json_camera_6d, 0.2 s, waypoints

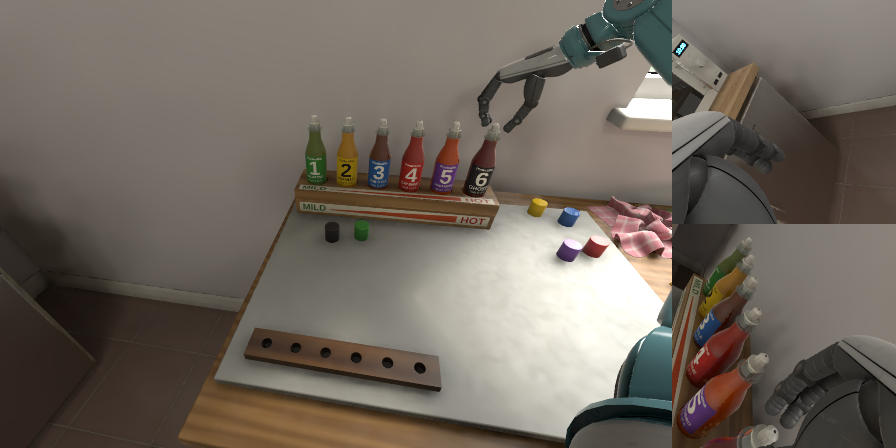R 315 -198 574, -8 74 67, -77 -48 43, 25, tips 15 27 124, 24 67 125, 6 67 125. L -486 153 7, 0 78 63, 58 51 -63, 96, tips 15 12 123, 21 -106 124, 4 -106 125. Base. Head -36 39. Camera 446, 0 -78 -63
{"right": {"position": [0.315, -0.198, 0.574], "rotation": [-0.638, 0.482, -0.600, -0.766, -0.476, 0.432], "gripper": 0.025, "thumb": [0.015, 0.027, 0.124], "index": [0.024, 0.067, 0.125], "middle": [0.006, 0.067, 0.125]}, "left": {"position": [-0.486, 0.153, 0.007], "rotation": [0.814, -0.364, 0.452, 0.581, 0.511, -0.634], "gripper": 0.096, "thumb": [0.015, 0.012, 0.123], "index": [0.021, -0.106, 0.124], "middle": [0.004, -0.106, 0.125]}, "base": [0.000, 0.000, 0.000], "head": [-0.620, 0.676]}

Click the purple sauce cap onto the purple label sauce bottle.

{"right": {"position": [0.317, -0.210, 0.562], "rotation": [-0.638, 0.483, -0.600, -0.766, -0.476, 0.432], "gripper": 0.044, "thumb": [0.015, 0.017, 0.125], "index": [0.024, 0.076, 0.126], "middle": [0.006, 0.077, 0.125]}, "left": {"position": [-0.486, 0.153, 0.007], "rotation": [0.814, -0.365, 0.452, 0.581, 0.511, -0.634], "gripper": 0.096, "thumb": [0.015, 0.012, 0.123], "index": [0.021, -0.106, 0.124], "middle": [0.004, -0.106, 0.125]}, "base": [0.000, 0.000, 0.000], "head": [-0.620, 0.676]}
